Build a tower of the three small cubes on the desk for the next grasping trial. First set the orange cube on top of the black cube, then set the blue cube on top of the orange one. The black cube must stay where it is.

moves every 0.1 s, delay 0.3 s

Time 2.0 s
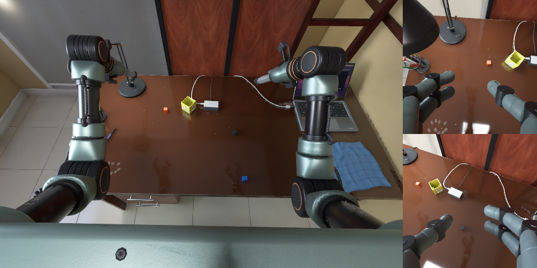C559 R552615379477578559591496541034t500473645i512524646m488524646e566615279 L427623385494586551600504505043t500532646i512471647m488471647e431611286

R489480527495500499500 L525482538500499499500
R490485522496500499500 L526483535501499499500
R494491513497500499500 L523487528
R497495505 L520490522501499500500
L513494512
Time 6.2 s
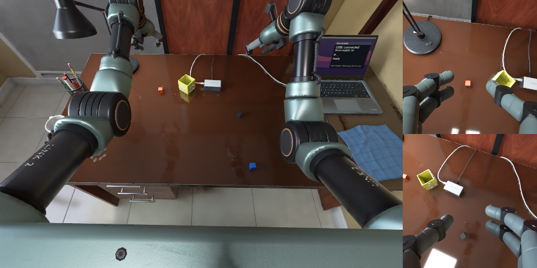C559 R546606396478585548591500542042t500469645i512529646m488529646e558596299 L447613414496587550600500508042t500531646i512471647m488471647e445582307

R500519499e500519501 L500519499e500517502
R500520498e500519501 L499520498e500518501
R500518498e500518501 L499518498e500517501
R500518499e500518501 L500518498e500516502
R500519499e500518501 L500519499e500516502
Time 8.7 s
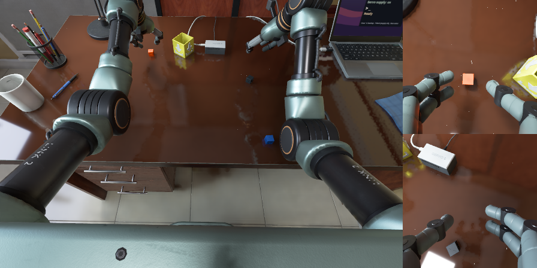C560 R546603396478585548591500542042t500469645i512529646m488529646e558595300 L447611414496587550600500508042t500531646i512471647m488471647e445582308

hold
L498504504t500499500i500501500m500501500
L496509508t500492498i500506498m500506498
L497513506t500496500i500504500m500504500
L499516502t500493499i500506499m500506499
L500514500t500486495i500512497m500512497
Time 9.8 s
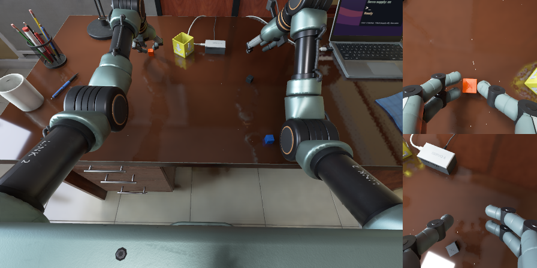C559 R546603396478585548591500542042t500469645i512529646m488529646e558595300 L446620417496587550600500508019t500518642i512481645m488481645e444580309

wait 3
L500500498m500499500
hold
hold
L500500498t500495500i500505500m500504500
hold
Lt500495500i500505500
Lt500495500i500505500m500504500
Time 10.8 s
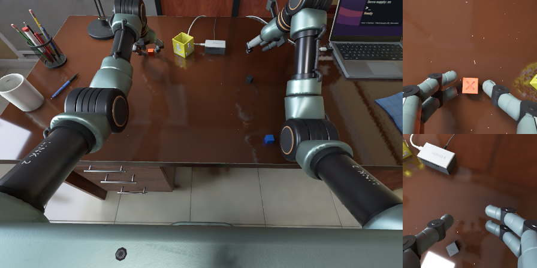C559 R546603396478585548591500542042t500469645i512529646m488529646e558595300 L446622417496587550600500508034t500526645i512475647m488475646e444581309

Lt500495500i500505500m500504500
Lt500495500i500505500m500504500
Lt500495500i500505500m500504500
Lt500501500i500500499m500504500
Lt500501500m500504501
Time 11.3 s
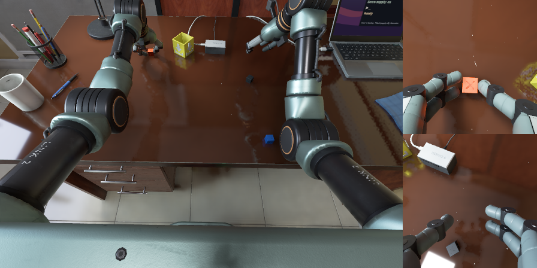C559 R546603396478585548591500542042t500469645i512529646m488529646e558595300 L446622417496587550600500508020t500519645i512482647m488479646e444581309

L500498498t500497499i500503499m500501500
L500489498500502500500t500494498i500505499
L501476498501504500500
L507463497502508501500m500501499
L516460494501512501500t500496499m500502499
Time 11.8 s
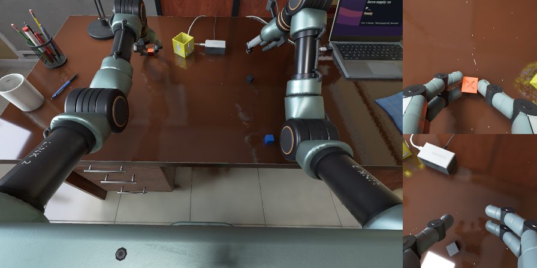C559 R546603396478585548591500542042t500469645i512529646m488529646e558595300 L446622417496587550600500508018t500518646i512483646m488483647e444581309

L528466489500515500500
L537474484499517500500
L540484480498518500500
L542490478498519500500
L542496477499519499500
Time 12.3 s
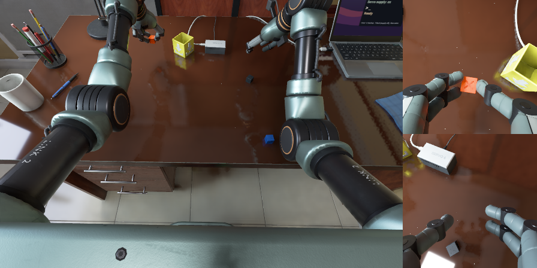C559 R546603396478585548591500542042t500469645i512529646m488529646e558595300 L453605415504586551599501489016t500516645i512484647m488481646e446580309

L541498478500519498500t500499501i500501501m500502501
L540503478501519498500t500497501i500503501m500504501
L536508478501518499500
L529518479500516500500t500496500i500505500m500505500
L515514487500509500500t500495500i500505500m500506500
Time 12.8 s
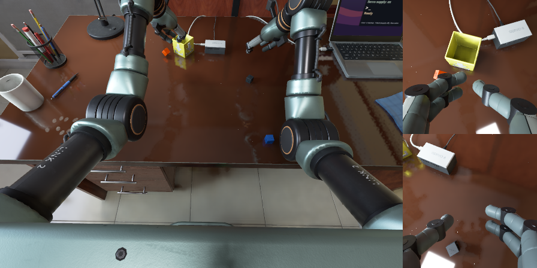C559 R546603396478585548591500542042t500469645i512529646m488529646e558595300 L479601402524586544588500452009t500512645i512488646m488484646e457586305

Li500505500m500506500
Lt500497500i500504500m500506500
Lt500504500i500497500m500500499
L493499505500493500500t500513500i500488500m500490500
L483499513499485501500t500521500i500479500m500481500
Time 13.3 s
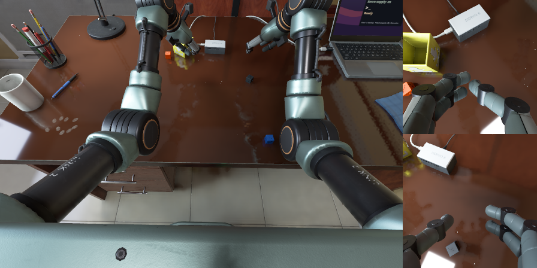C559 R546603396478585548591500542042t500469645i512529646m488529646e558595300 L489606396532586540578500437000t500506645i512494647m488491647e460590301

L474501519498478501500t500520500i500479500m500480500
L468504521497474501500
L466505520498473501500
L466506518499473501500
L470506514500477501500t500501500
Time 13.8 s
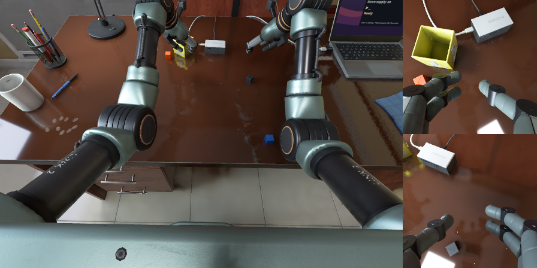C559 R546603396478585548591500542042t500469645i512529646m488529646e558595300 L480607403520587544591499459034t500527646i512475647m488475647e457586304

L476504510501482500500
L486502505501489500500
hold
hold
hold
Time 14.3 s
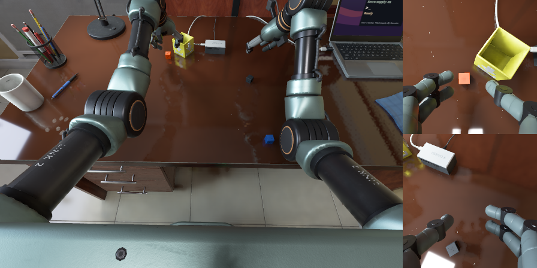C559 R546603396478585548591500542042t500469645i512529646m488529646e558595300 L464611411501588547600499500043t500530646i512470647m488471646e454581307

L500506502t500497500i500503500m500502500
L500512505t500498500i500502500m500501500
L500514503t500496499i500503499m500503499
L500514500t500499500i500501500m500501500
L500514498t500497500i500503500m500502500
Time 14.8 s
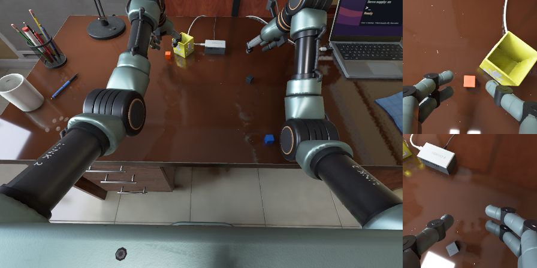C559 R546603396478585548591500542042t500469645i512529646m488529646e558595300 L464612412500588547600500501042t500530646i512471647m488471646e454580308

L500512498t500499500m500502500
L500510499t500497500
L499507499t500500501m500502500
Lt500500501
L500500498t500501500
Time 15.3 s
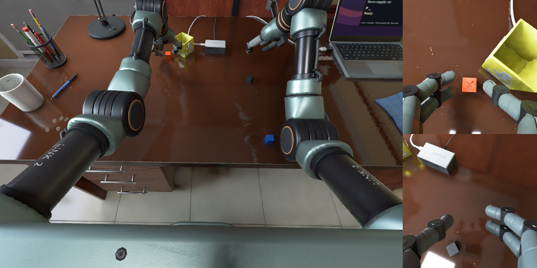C559 R546603396478585548591500542042t500469645i512529646m488529646e558595300 L464620413500588547600500501035t500526645i512474646m488473646e453582307

hold
Lm500500501
Lt500495500i500504500m500503501
Li500505500m500504500
Lt500495500m500505500
Lt500495500i500505500m500505500
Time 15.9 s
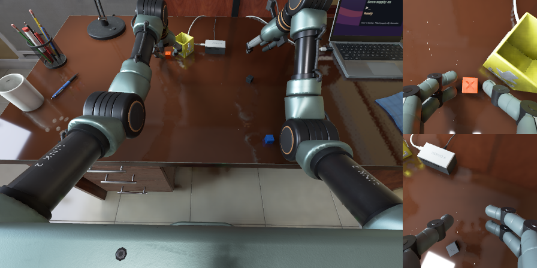C559 R546603396478585548591500542042t500469645i512529646m488529646e558595300 L464622413499588547600500501033t500525646i512476646m488475647e453582307

L500500499500500500500t500495500i500505500m500505500
Lt500495500i500505500m500505500
Lt500495500i500505500m500505500
Lt500499500i500499500m500505500
Lt500499500i500501500m500501500
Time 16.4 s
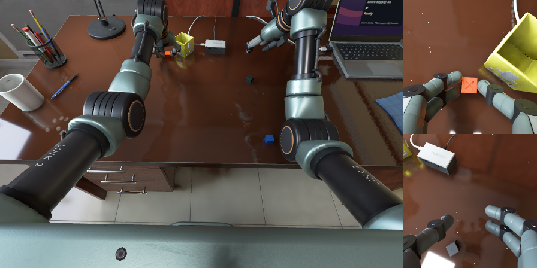C559 R546603396478585548591500542042t500469645i512529646m488529646e558595300 L464622413499588547600500501019t500518646i512483647m488481647e453582307

Lt500495498i500504499m500502499
L501499498
L502491495500503500500
L504482491500507500500m500503499
L510481486499511500500
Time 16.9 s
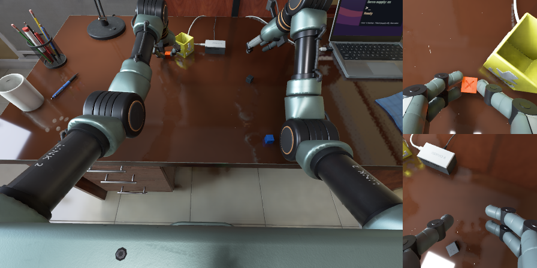C559 R546603396478585548591500542042t500469645i512529646m488529646e558595300 L464622413499588547600500501017t500517646i512483647m488482647e453582307

L516485482499514500500
L520489480499517500500
L522492480499518500500
L523495481499518500500
L523496482499519500500
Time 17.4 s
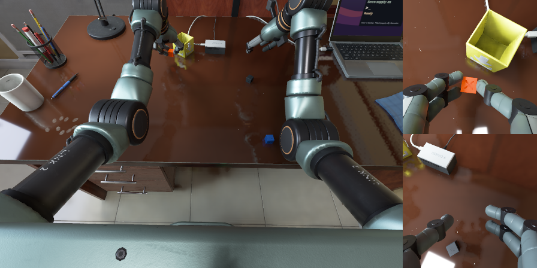C559 R546603396478585548591500542042t500469645i512529646m488529646e558595300 L470615407508589546598501482016t500516646i512483647m488482646e455586305

L524498484500519500500
L525500485501518499500
L524502486500517499500
L522503487500516499500
L519504489500514499500
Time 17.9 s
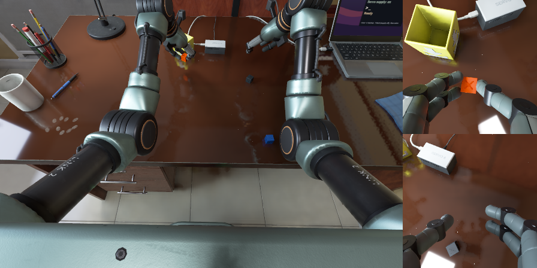C559 R546603396478585548591500542042t500469645i512529646m488529646e558595300 L483613397523589540586501449016t500516646i512483647m488482646e459590301

L513505491500510500500
L507503494500506500500
hold
hold
hold
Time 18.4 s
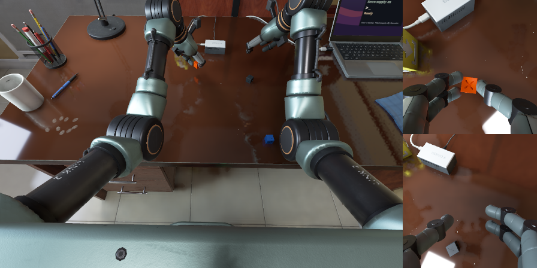C559 R546603396478585548591500542042t500469645i512529646m488529646e558595300 L494616392533589533571500429016t500516646i512483647m488482646e463592299

hold
hold
L499498500
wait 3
L506499504500498500500
L512501509500497500500
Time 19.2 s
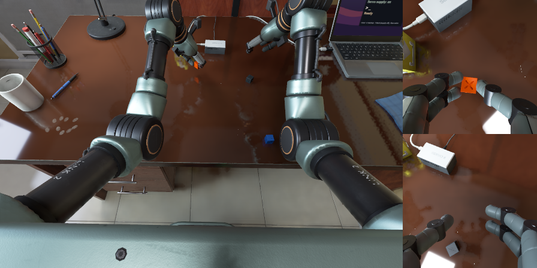C559 R546603396478585548591500542042t500469645i512529646m488529646e558595300 L494616392533589532570500429016t500516646i512483647m488482646e463592299

L514504510500497500500
L511507508501496500500
L507508505501496500500
L502509501
L500508500
L500507499
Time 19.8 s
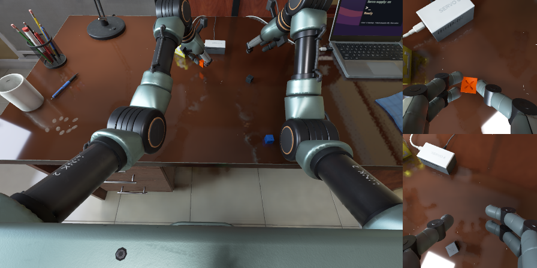C559 R546604396478585548591500542042t500469645i512529646m488529646e558595300 L499618396531589534574500433016t500516646i512483647m488482646e465587301

Lt500496499i500505498
hold
hold
hold
Lt500497499i500503499m500502500
